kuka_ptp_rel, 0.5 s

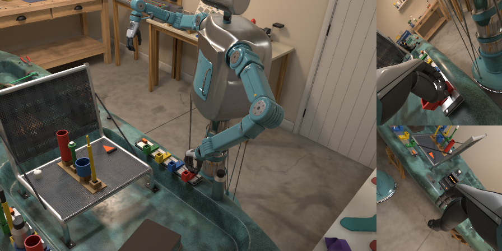R joints 18 71 5 104 85 -97 -25, 363 -459 308, -23 -20 -95, 73 61 -31, 44, tips 15 17 125, 23 76 125, 7 76 126. L joints 27 82 -81 111 106 -16 -69, 239 322 30, -1 1 -100, -40 91 1, 20, tips 16 -28 124, 24 -62 125, 6 -64 125. Torso joints 466. Base. Camera 662 1452 1066, -27 -79 -55, -96 28 6

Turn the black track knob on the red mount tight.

R: GRIP(43.6)
L: PTP_REL {A1 4.18, A2 -8.26, A3 6.58, A4 -9.65, A5 3.01, A6 -33.13, A7 -30.41}
L: GRIP(5.4)
